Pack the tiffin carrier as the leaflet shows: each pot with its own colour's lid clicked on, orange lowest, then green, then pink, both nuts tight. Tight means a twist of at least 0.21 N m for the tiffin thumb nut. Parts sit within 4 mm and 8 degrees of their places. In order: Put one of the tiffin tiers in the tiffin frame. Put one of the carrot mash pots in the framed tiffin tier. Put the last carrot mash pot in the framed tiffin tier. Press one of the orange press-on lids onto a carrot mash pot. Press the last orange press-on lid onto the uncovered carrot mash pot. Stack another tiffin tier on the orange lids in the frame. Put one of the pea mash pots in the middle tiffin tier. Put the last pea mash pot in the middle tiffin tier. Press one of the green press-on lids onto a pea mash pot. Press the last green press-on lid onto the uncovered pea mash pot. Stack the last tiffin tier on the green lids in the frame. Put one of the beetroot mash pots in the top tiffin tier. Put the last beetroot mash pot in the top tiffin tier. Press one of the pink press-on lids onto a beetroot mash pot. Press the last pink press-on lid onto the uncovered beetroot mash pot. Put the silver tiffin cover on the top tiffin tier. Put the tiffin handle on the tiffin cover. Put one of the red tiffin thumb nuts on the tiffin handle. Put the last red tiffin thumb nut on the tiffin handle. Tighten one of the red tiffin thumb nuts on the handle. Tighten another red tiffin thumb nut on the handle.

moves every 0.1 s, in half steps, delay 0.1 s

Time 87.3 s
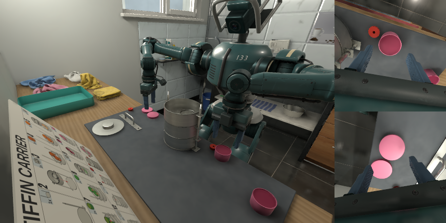C528 R479586440500600500469500405076e474518514 L553583359500600500568500427071e619521324

L500508500500504500500
hold
L500500500
L500504500
L500524500
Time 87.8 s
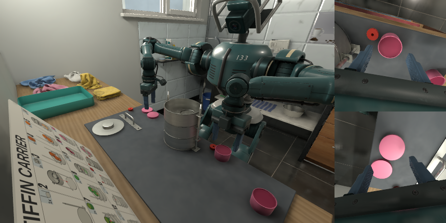C528 R479586440500600500469500405076e474518514 L553584359500600500567500425071e619522324

L500542500
L500548500
L500538500500502502478
L500524500
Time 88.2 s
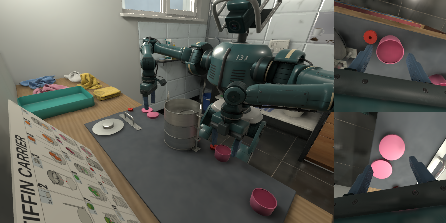C528 R479586440500600500469500405076e474518514 L553593359500600500567500425071e618526324

hold
L500502500
hold
hold
hold
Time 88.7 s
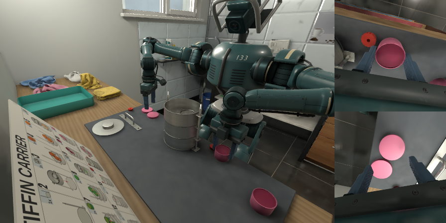C528 R479586440500600500469500405076e474518514 L553595359499600500566500425056e618526324

L500500500500498500490
hold
L500500500500500500500
hold
L500484500
L500452500
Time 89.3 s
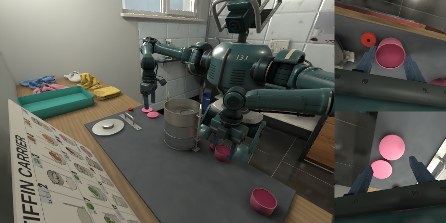C528 R479586440500600500469500405076e474518514 L553594359500600500566500425056e618526324

L498420500
L498398500e508452506
L498386502e506446508
L498382504e502448510
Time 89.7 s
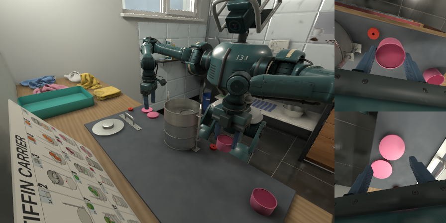C528 R479586440500600500469500405076e474518514 L553577359499600500566501425056e620517325

L495388514e490450512
L491394532e477448515
L482416557e457450518
L473446583e437452523
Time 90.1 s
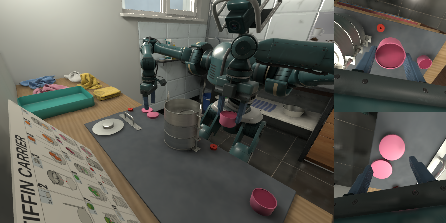C528 R479586440500600500469500405076e474518513 L551553364499600500566501425056e615506328

L458476594e415462527
R500500500 L436492589e401470534
L415502576e396478542
L402504556e400486546
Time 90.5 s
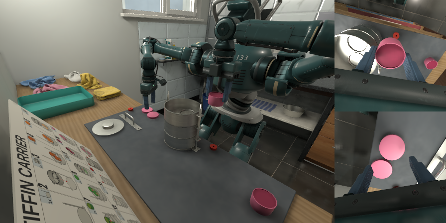C528 R479586440500600500469500405076e474518513 L541548382500600500566500425056e595499336

L406508540
L427516523
L454518512
L480510503
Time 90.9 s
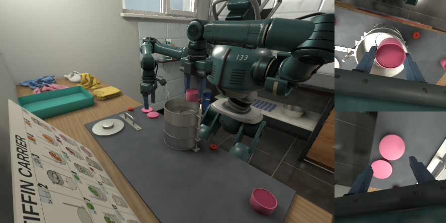C528 R479586440500600500469500405076e474518513 L524551390500600500566500425056e581500343

hold
hold
hold
hold
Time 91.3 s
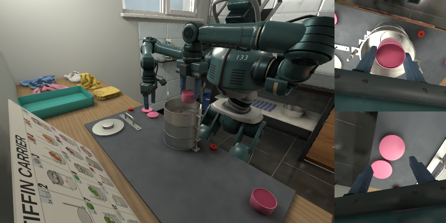C528 R479586440500600500469500405076e474518513 L523551391499600500566501425056e581500343

L500522498
L500544498
L500558500
L500556500
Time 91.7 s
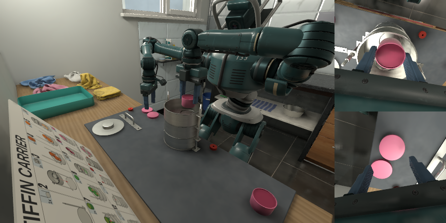C528 R479586440500600500469500405076e474518513 L522559390499600500566501425056e580503342

L500546500
L500530500
L500514500
hold
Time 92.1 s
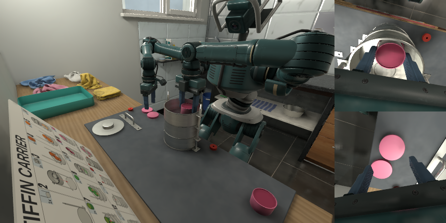C528 R479586440500600500469500405076e474518513 L522566390499600500566501425056e579507341

hold
L500500500502500500514
L500500500502500500510
hold
L500494500e502490504
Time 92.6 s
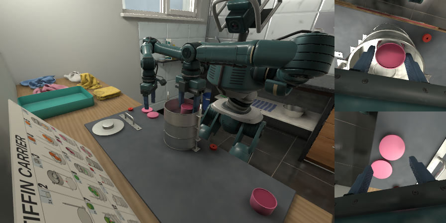C528 R479586440500600500469500405076e474518513 L522566390499600501566501425066e579507341

L500468500
L506440498498500500505
L536438491
L567456477500500500500
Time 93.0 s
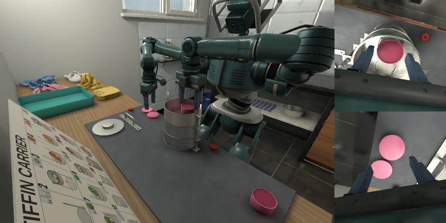C528 R479586440500600500469500405076e474518514 L524558390499600500566501425070e583502341

L588482460
L596500446e600506454
L587508430
L573508415
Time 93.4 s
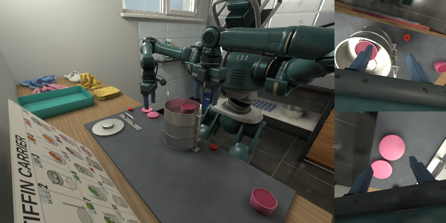C528 R479586440500600500469500405076e474518513 L542554381499600501566501425071e603503331

L554508400
L542506392
L533504389e578530489
L531504389e570524495
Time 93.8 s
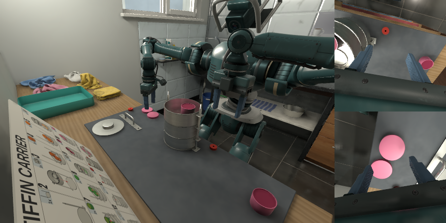C528 R479586440500600500469500405076e474518514 L552556360499600501566501425071e622511326

L531504387e560522500
L529506389e552522500
L529510389
L530520391
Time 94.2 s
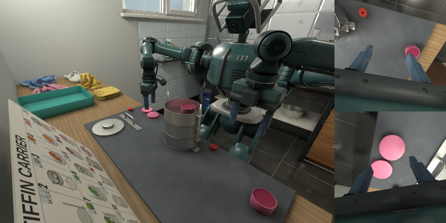C528 R479586440500600500469500405076e474518514 L559556336499600501566501425071e634516326

L528540401
L524562413
L517586437
L510600462
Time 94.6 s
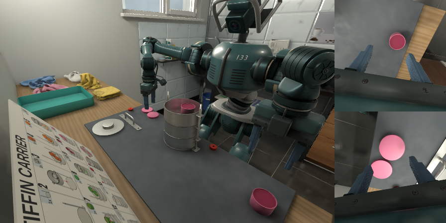C528 R479586440500600500469500405076e474518513 L564566316499600501566501425071e639522326

L503594482e502524498
L500576494e498516498
L500542500e502508500
hold
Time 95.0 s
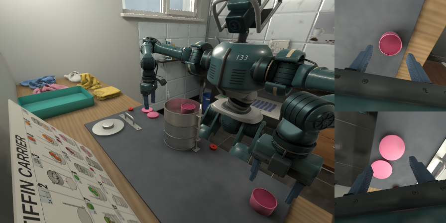C528 R479586440500600500469500405076e474518513 L565584313500600501566501425071e639526326

L500500500
hold
L500504500
L500522500
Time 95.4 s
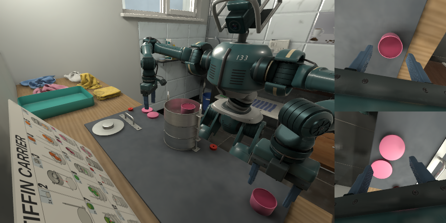C528 R479586440500600500469500405076e474518513 L565585313499600500566501425071e639526326

L500540502
L500546502
L500538500498500498478
L500522500
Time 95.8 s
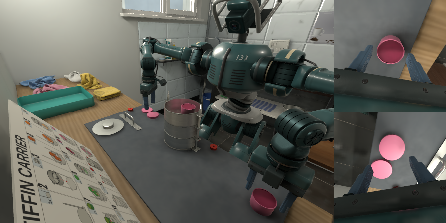C528 R479586440500600500469500405076e474518513 L565593313499600500566500425070e639529325

L500508500500500500500
L500502500
hold
hold
